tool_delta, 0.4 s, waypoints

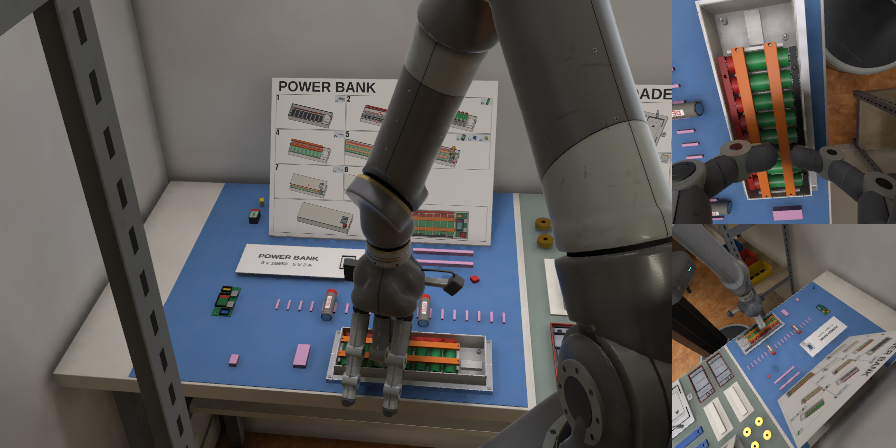R 41 807 837, 1 100 4, -32 4 -95, 11, tips 0 -18 158, 30 119 162, 0 16 160, -30 116 164. Base. Camera 860, -3 57 82, 100 5 0

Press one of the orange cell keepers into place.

R527494491505505580501t500500500i500505496m500500500r500508493 B500500500
